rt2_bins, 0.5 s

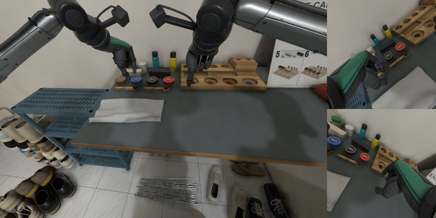R 557 35 108, 3 11 -99, 100 2 3, 19, tips 15 23 124, 15 71 125, 7 43 74, -10 40 66, -21 39 60. L 558 244 110, 3 -11 -99, -100 2 -3, 19, tips 15 -23 124, 15 -70 125, 7 -44 74, -10 -40 67, -22 -39 60. Base. Head 14 30. Camera 192 22 312, 70 21 -69, 24 -97 -6

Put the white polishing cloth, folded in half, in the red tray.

0 128 128 128 128 128 128 203 128 128 128 128 128 128 128 128 128 128 128 128 128 128 128 128 128 128 128 128 128 203 128 128 128 128 128 128 128 128 128 128 128 128 128 128 128 126 132 161 128 128
